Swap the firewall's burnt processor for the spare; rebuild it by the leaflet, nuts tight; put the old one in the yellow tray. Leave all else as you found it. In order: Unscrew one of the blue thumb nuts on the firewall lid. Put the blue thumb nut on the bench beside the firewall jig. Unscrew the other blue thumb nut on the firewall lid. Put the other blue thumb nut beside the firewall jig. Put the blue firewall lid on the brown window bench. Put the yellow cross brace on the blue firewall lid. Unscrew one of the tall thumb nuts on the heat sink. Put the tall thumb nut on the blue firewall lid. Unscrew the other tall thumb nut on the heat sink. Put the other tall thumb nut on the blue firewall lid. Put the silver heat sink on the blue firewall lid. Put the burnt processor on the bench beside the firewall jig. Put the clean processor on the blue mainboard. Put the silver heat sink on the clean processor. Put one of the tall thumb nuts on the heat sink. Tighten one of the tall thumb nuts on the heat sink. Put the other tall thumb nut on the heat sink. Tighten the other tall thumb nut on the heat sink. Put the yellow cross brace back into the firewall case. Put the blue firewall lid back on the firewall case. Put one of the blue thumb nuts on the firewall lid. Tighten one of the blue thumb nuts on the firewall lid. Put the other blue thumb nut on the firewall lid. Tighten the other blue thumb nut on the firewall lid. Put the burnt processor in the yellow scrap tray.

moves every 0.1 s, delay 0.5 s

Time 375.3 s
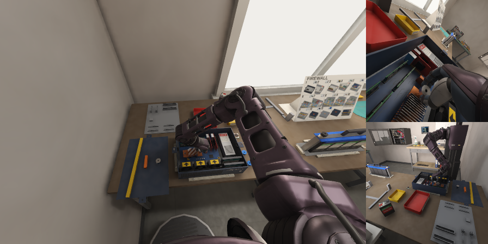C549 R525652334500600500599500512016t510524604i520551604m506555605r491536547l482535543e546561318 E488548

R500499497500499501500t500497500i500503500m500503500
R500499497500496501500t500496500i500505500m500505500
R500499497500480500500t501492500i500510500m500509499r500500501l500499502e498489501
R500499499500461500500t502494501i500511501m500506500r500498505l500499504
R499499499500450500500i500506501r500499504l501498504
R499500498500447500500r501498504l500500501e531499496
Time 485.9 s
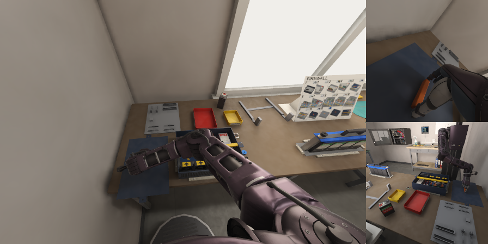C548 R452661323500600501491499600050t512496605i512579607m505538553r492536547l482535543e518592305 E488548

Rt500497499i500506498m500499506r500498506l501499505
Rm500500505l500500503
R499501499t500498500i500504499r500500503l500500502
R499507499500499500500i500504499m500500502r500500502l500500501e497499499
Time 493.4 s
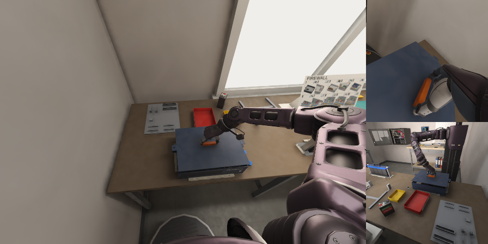C548 R534636334500600500400500491044t512500605i512577606m505537553r491536547l482535543e594559295 E488548

hold
hold
R499498499
R499499499
R499501499500501500500t502522500i501479500
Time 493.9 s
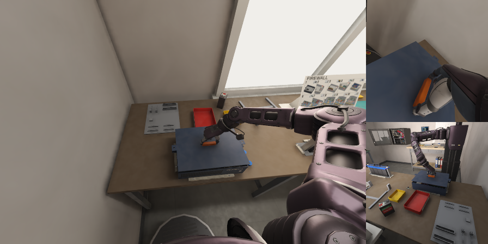C548 R534636334500600500400500491044t512500605i512577606m505537553r491536547l482535543e594559295 E488548

R499503499
R499503498
R499503498
R499504498
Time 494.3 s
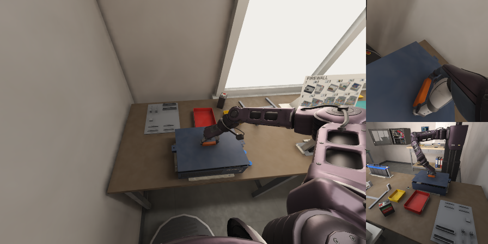C548 R534636334500600500400500491044t512500605i512577606m505537553r491536547l482535543e594559295 E488548

R499498499
hold
hold
hold
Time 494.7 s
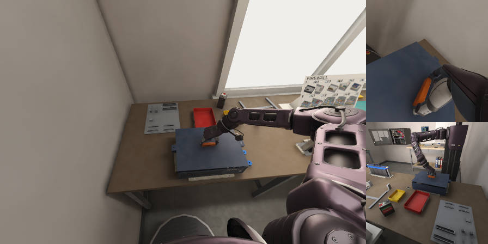C548 R534638334500600500400500492044t513501605i512578606m505537553r491536547l482535543e594560296 E488548

hold
hold
R499498499
R500495499
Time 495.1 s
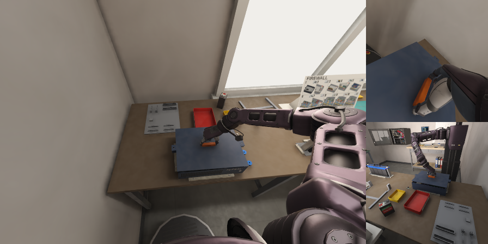C548 R534638334500600500400500492044t513501605i512578606m505537553r491536547l482535543e594560296 E488548

R500492499t500521499
R499492499
hold
hold
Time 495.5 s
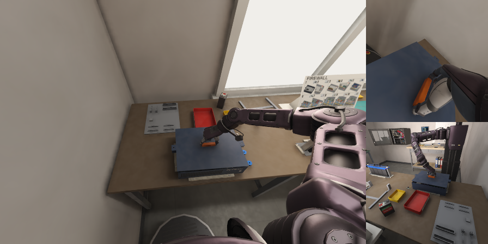C548 R534638334500600500400500492044t513501605i512578606m505537553r491536547l482535543e594560296 E488548

hold
hold
R500499498500499500500
R500501498
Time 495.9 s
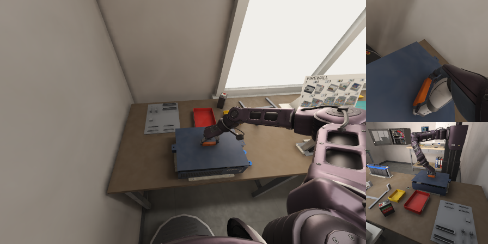C548 R534636334500600500400500491044t513501605i512578606m505537553r491536547l482535543e594560295 E488548

R499503499500499500500
R499503499
R499503499
R499504499
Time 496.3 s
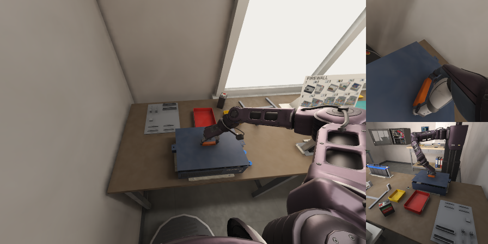C548 R534636334500600500400500491044t513501605i512577606m505537553r491536547l482535543e594560295 E488548

R499504498
R499504498
R499503499
R499502499
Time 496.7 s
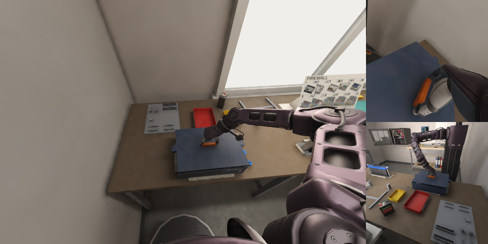C548 R534638334500600500400500490044t513501605i512577606m505537553r491536547l482535543e594561296 E488548

hold
hold
R500501498t500516500i502484500
Rt500505501i501495501
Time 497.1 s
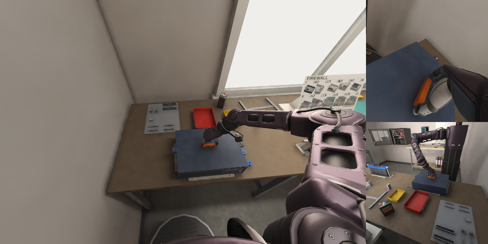C548 R534641334500600500400500490044t513501605i512577606m505537553r491536547l482535543e593562296 E488548

Rt500499500i500501500
R499500499500499500500t501497500i500503500
Rt501495500i500504500
Rt500493499i500506499m500499504r500498502l500498502
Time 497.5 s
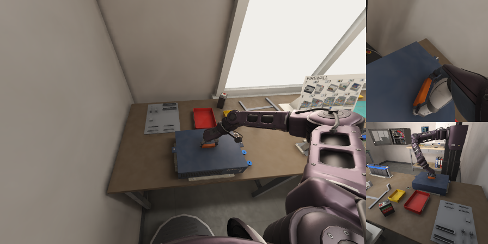C548 R534642334500600500400500490044t513500605i512577606m505537553r491536547l482535543e593563296 E488548

Rm500500505r500499503l500499502
R499498499m500500506r500498505l500499503
R499494499500499499500m500500505
R500489499m500500504r500500502l501498503
R500486499r500500502l501499503
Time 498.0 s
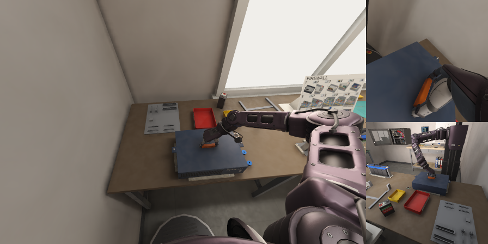C548 R534642334499600500401499489052t513495605i512583606m505537553r491536547l482535543e593563296 E488548

R499486499l501499502
R499491499m500500501r500500502
Rr500500502l500500501
Rl500500501
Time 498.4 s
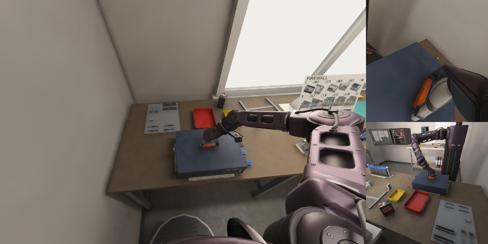C548 R534640334500600500401500489056t512492604i512585605m505537560r491534552l481534546e593562296 E488548

hold
hold
Ri502502499m500500503
Rt500499500i504503499m499504519
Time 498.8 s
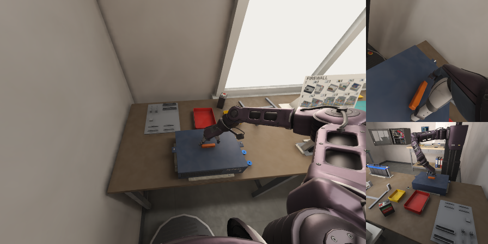C548 R534636334500600500401500489057t512492604i512585605m505537562r491534554l482532549e594560296 E488548

Ri506504499m499521536
Rt500498500i506505499m500541536
Rm501543522
Rm501530506
Rm501516500
hold
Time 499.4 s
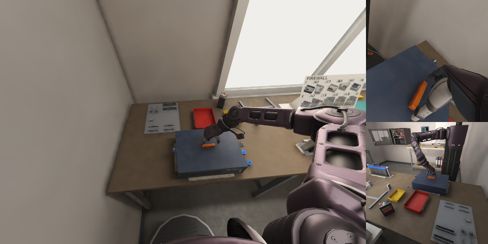C548 R534636334500600500401500489058t512491604i515584606m504538576r491534555l482532550e594560295 E488548

hold
R503490498501504500500t500509501i500495501m500494500
R510481496500510500500t500516501i500488501m500488500e515487485
R523481493500519500500t500515501i500487501m500488500e524487473
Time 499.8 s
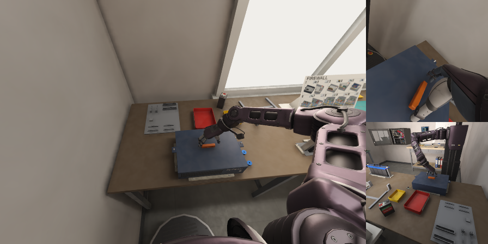C548 R534636334500600500401500489080t512490603i520589604m505584606r491534555l482532550e594560295 E488548

R535485490500528500500t500511500i500489500m500488500e531492460
R542489489500534500500i500496500m500495500e533496451
R544491488500536500500i500497500m500495500e529501446
R543494488500536500500i500501500m500499500
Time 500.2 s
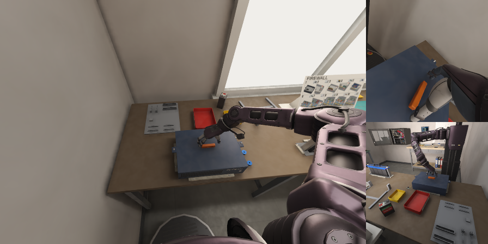C549 R535633333500600501400500493078t512495604i520585605m505585605r491534555l482532550e597558292 E488548

R544496488500537500500t500506500i500498500m500497500
R544500488500538500500t500501500i500497500
R544504489499538500500t500506500i500498500m500496500
R544507489499537500500t500498500i500498500m500499500
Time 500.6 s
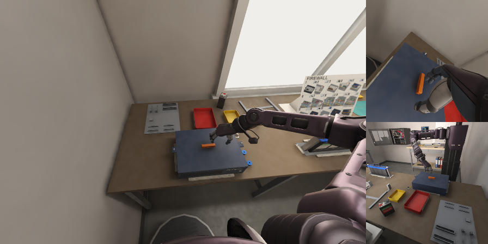C548 R550628330500600500406500534052t512508604i520573606m505573605r491534555l482532550e610556274 E488548

R544511490500536499500t500497500
R539524490500533499500m500501500
R532537492500528499500e500503498
R518548497500516500500e498501521
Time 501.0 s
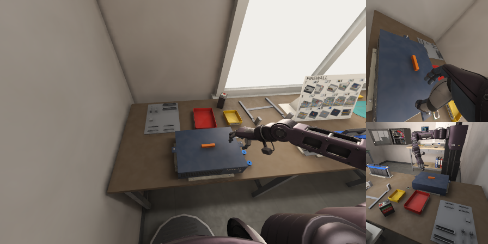C548 R569627325500600501437499577046t512512604i520571606m505570605r491534555l482532550e616558253 E488548

R506553500500506500500e495502538
R500546501e493500543
R499534500
R498519499
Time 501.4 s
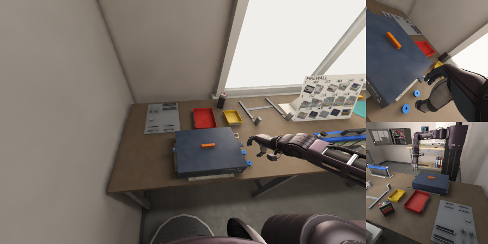C548 R587634321500600500481500598047t512510604i520569606m505569605r491534555l482532550e616560245 E488548

R498506500
hold
hold
hold
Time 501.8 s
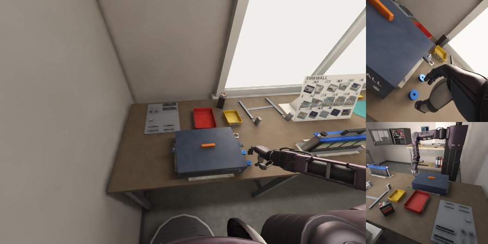C548 R590654320500600500491500600047t512509604i520569606m505569605r491534555l482532550e614560260 E488548

hold
hold
R499499501
hold
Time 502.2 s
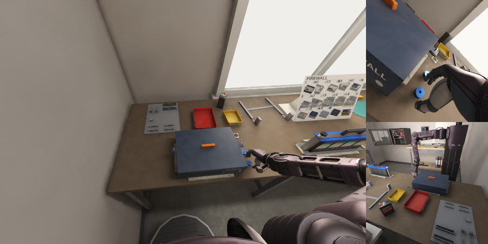C548 R590658320500600500491500600047t512509604i520569606m505569605r491534555l482532550e613560263 E488548

hold
R499499500
hold
Rt500505500i500496500m500495500
R499502500500502500500
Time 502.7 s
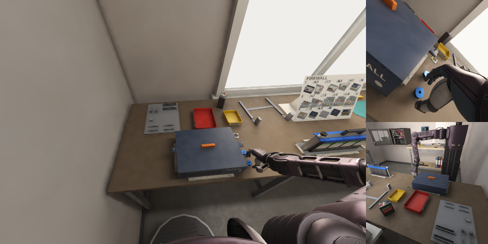C548 R590658320500600500491500600047t512509604i520569606m505569605r491534555l482532550e613560263 E488548

R499505500t500505500i500495500m500495500
R499508500t500504500i500495500m500495500
R499509500t500504500i500494500m500494500
R499509500t500504500i500494500m500494500
R499506500t500504500i500494500m500494500e498504502
Rt500504500i500493500m500494500
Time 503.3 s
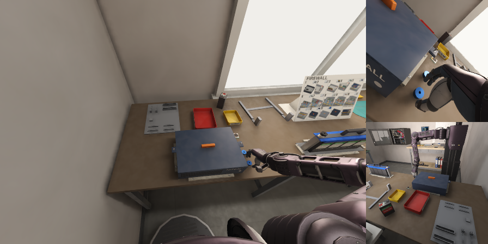C548 R590658320500600500492500600039t512513604i520566606m505565605r491534555l482532550e613560265 E488548

Rt500504500i500493500m500494500
R499499500500499500500t500505500i500493500m500494500
Rt500500499i500498500m500494500
Rt501506498i499496498m500498498
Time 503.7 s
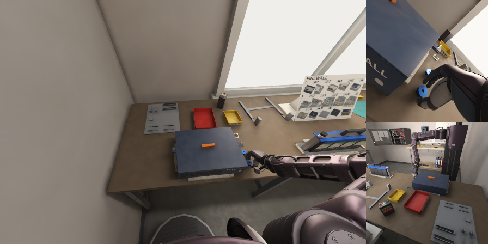C548 R590662320500600500493500600028t513518605i520559606m505558606r491534555l482532550e611561268 E488548

Rt501513497i499494497m500496497r500500498l501501498
Rt501518495i499492497m499495496
R499499500500499499500t501517496r500500498e500502496
Rm500494498r500500498l500500498
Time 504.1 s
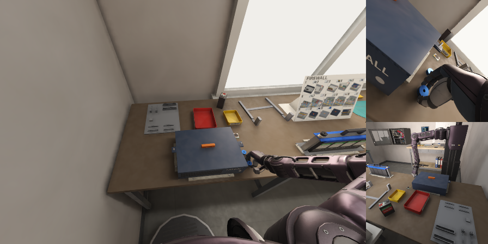C548 R590662320500600500492500600020t512520605i520552606m505552606r491534555l482532550e612562268 E488548

Rm500494498r500500498
R499497500t502515496i498491497r500500498l500500498
R499495500
R499494500r500500498l500501498
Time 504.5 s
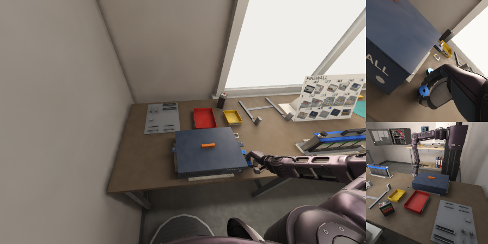C548 R590662320500600500491500600017t512521604i520552605m505551605r491534554l482533548e612562267 E488548

R499493500
R499492500r500501498l500501498
R499493499
hold
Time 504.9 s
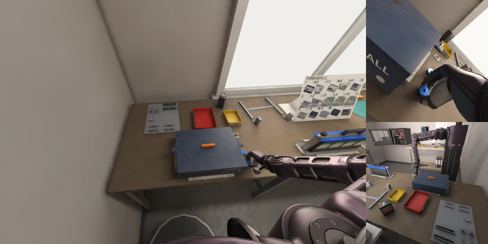C548 R590662320501600500491500600017t512522604i520552605m505551605r491534551l482533546e612562266 E488548

Rr500501498l500501499
hold
hold
R499488500
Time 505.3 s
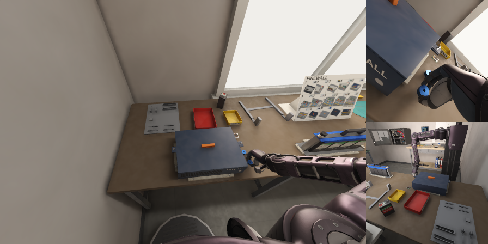C548 R590659320501600500491500600017t512522604i520552605m505551605r492534549l482534544e613561264 E488548

R499474500
R499460500
R498452500
R491449500500497500500
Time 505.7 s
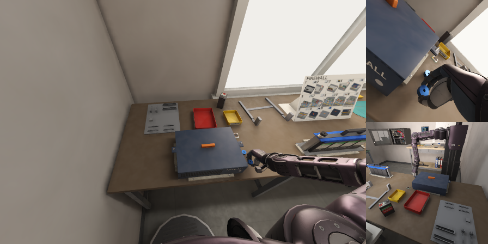C548 R590659320500600500491500600017t512522604i520552605m505551605r492536547l481535543e613561264 E488548

R482454501500494500500
R466471504500489500500
R452488505500485500500
R445498506499484501500
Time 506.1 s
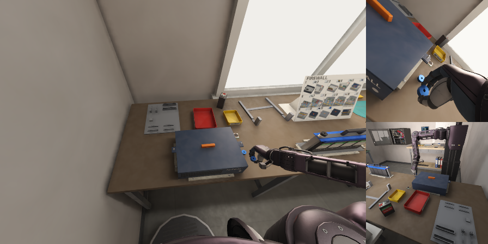C548 R590644321501600500491500600017t512522604i520552605m505551605r492536547l481535542e616556252 E488548

R444500506499483501500
R444501506500483500500
R443500505500483500500
R444500505500483500500
